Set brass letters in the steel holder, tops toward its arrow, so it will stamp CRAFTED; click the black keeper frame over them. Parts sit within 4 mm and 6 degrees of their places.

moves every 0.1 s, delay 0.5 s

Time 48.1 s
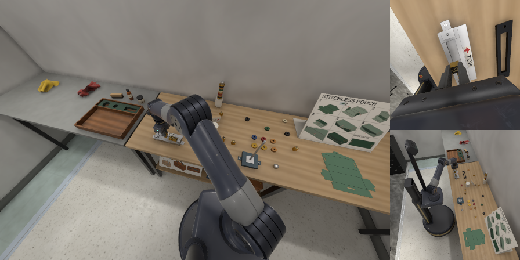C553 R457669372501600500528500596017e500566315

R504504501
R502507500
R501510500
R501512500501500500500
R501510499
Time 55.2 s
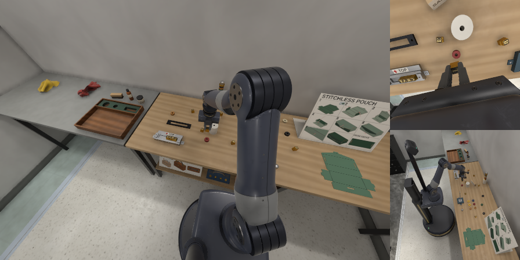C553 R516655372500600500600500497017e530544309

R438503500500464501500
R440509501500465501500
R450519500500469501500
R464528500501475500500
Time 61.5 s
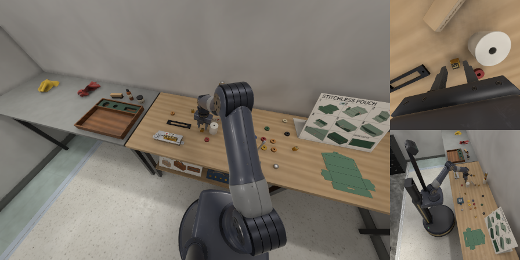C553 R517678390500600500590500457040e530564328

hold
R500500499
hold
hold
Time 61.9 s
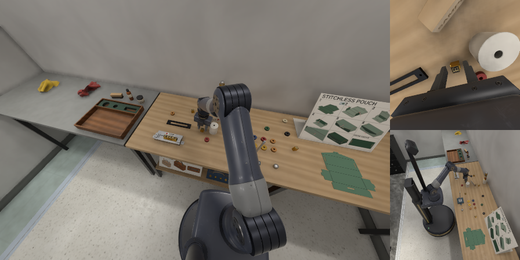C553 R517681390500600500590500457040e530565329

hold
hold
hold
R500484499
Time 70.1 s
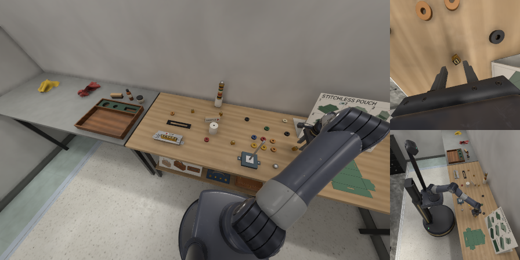C553 R662673349500600500528500596040e607569305

R498499499
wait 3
R499499500501506500500
R499499500501514500500
R499499500500526500500
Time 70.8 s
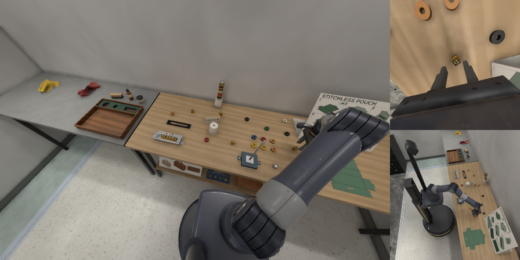C553 R661673349500600500528500596040e606569305

R499500500500536500500
R499500500500542500500
R499499500500543500500
R500499500500543500500
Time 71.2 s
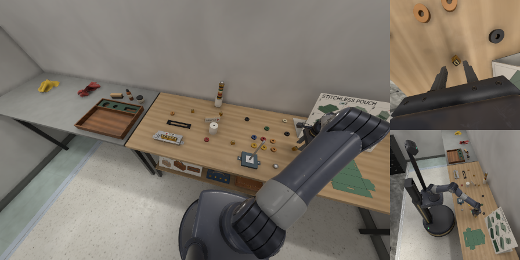C553 R661673350500600500537500593040e606569304

R500499500500541500500
R499499499500532500500
R499499499500521500500
R499499499500511500500
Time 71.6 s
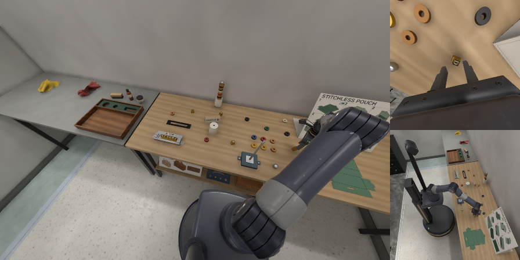C553 R661673350500600500582500557040e606569305

hold
hold
R500505500501501500500
R501511500501502500500
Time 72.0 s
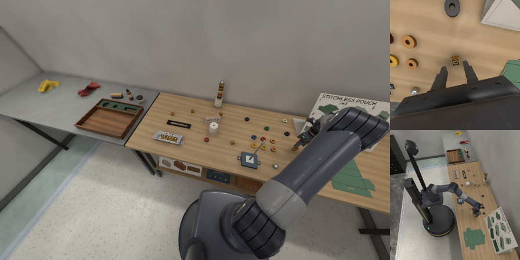C553 R661673350500600500599500512040e606569305

R501514499
R500513499500501500500
R499510499
R499506500500500500460
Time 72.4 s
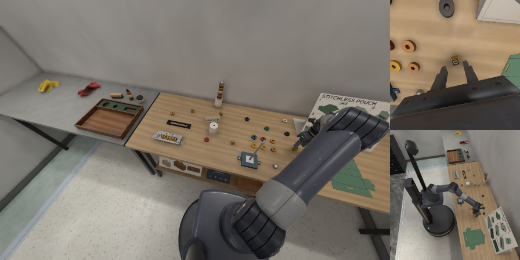C553 R661674350500600500600500508040e606569305

hold
R500501499
hold
hold
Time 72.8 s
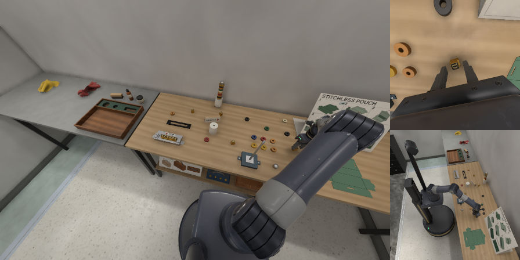C553 R661680350500600500600500506040e608573306

hold
hold
R498482499
R496463499
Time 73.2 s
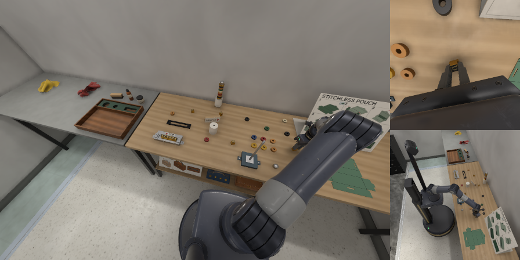C553 R662681350500600500600500506018e608573306

R487448501500502500500
R475446502500504500500
R460450504500505500500
R449462505500507501500
R441475506500509501500
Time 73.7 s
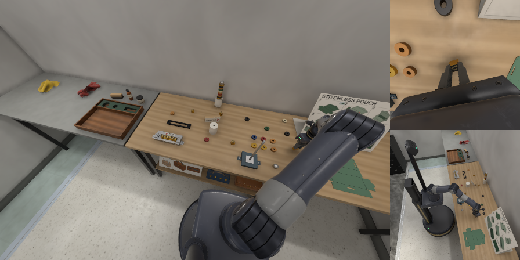C553 R661673350500600501600500506017e606568305

R437485506500511500500
R434492506499513500500
R436496506500515501500
R436499507500517501500
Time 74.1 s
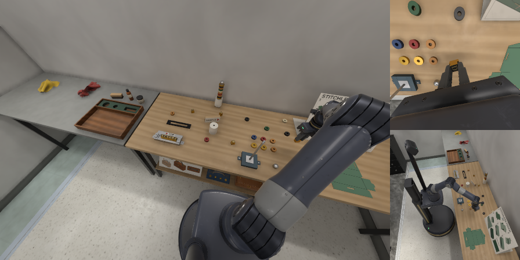C553 R645653352500600501600500498017e593552301

R436499506500518501500
R434499506500518501500
R435499506500518501500
R435500507500518501500
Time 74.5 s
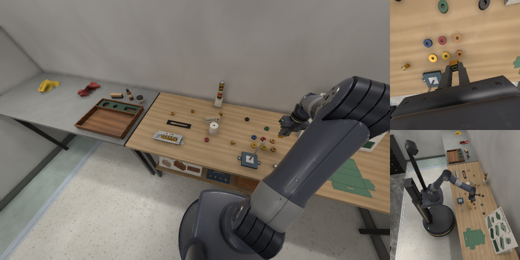C553 R618649355501600500598499479017e577542299

R435500507500518500500
R435499506500519500500
R436499506501518501500
R435499507501518501500
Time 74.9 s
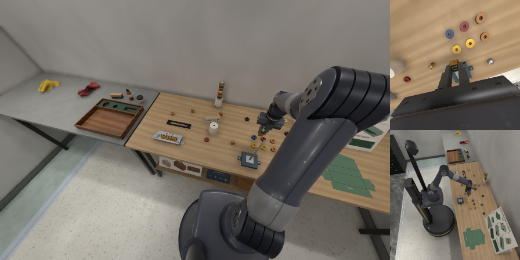C553 R590649359500600500589500454017e564537298

R436499507500518501500
R437499507500518501500
R436499507500519501500
R436500507500518501500
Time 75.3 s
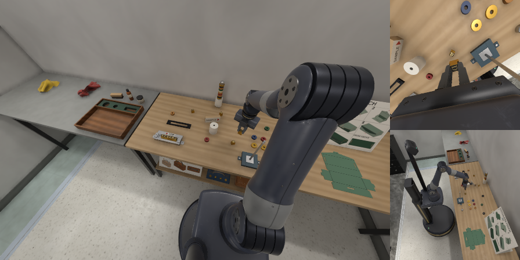C553 R561649362501600500573500431017e552535299

R436500507500518501500
R437499507500518501500
R437499506500518500500
R435499506501519500500
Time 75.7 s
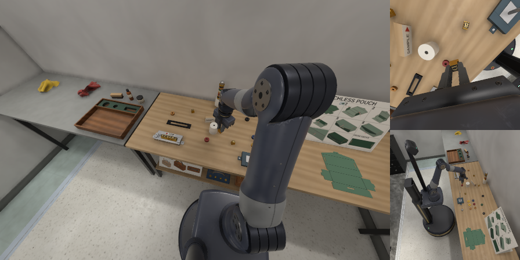C553 R533649366500600500551500414017e540536301

R435499506501519501500
R436499506500518501500
R436500507500517501500
R438502507500516501500
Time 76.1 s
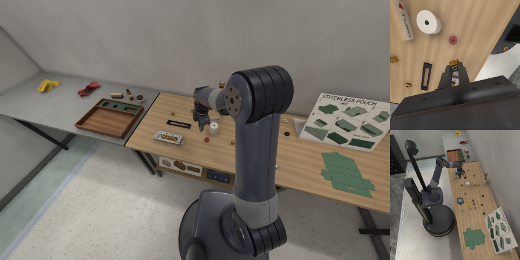C553 R505649369501600500526500403017e528541305

R438505506500514501500
R440515505500512500500
R447525505501511500500
R462533504501509501500
